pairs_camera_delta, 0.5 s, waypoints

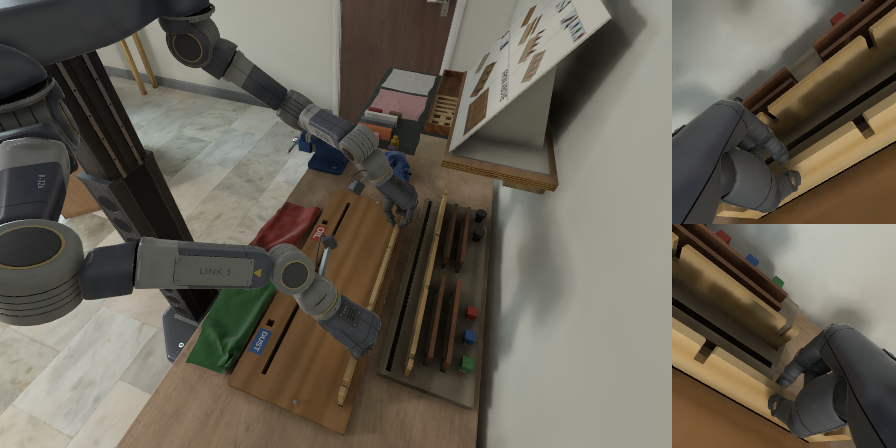R 44 227 642, 3 69 72, 94 23 -26, 0, tips 15 38 123, 16 56 124, 6 45 63, -10 43 56, -22 42 51. L 160 -1 854, 3 69 72, -94 -23 27, 0, tips 16 -38 123, 16 -56 124, 7 -45 63, -10 -43 56, -22 -42 51. Base. Camera 720, 1 -68 -74

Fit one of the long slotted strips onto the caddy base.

R: position x=+0 y=+4 z=+5 grip=+1 thumb thumb_x=+2 thumb_y=+18 thumb_z=-7 index index_x=+3 index_y=-18 index_z=-8 middle middle_x=+0 middle_y=+0 middle_z=+0 ring ring_x=+0 ring_y=-1 ring_z=+0 little little_x=+1 little_y=+0 little_z=+1 | L: position x=+0 y=+5 z=+4 thumb thumb_x=+4 thumb_y=-19 thumb_z=-7 index index_x=+4 index_y=+20 index_z=-9 middle middle_x=+0 middle_y=+0 middle_z=+0 ring ring_x=+0 ring_y=+0 ring_z=+0 little little_x=+0 little_y=+0 little_z=+0 | base forward=+0 left=+0 turn_left=+0.0
